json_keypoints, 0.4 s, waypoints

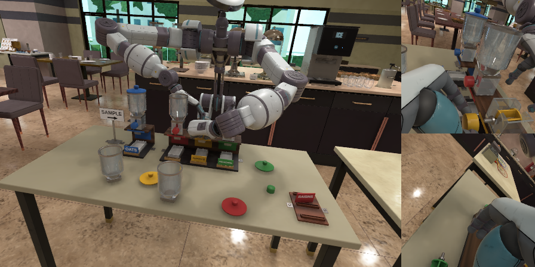R 458 -99 894, 20 4 -98, -1 100 4, 103, tips 21 -4 153, 29 120 154, 6 119 154. L 668 -6 910, -71 -4 -71, -2 100 -3, 12, tips 22 -35 153, 23 -80 154, 9 -55 79. Base. Camera 1546 116 1316, -91 -13 -41, -16 98 6
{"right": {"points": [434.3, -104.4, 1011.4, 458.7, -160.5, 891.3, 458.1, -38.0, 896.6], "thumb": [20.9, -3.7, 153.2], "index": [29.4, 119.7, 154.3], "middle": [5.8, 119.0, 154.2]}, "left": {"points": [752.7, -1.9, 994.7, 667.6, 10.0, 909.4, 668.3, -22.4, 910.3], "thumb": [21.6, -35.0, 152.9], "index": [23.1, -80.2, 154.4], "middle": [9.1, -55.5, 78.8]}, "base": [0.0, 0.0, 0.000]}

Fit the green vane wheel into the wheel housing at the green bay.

{"right": {"points": [434.9, -104.7, 954.2, 462.0, -161.0, 834.7, 457.0, -38.0, 839.1], "thumb": [21.0, -4.2, 153.2], "index": [29.3, 120.3, 154.3], "middle": [5.9, 118.3, 154.8]}, "left": {"points": [752.0, -2.2, 994.4, 667.0, 3.5, 909.3, 667.4, -16.5, 909.9], "thumb": [23.5, -50.7, 149.0], "index": [25.1, -65.2, 150.4], "middle": [9.1, -55.4, 78.6]}, "base": [-0.1, 0.1, 0.000]}
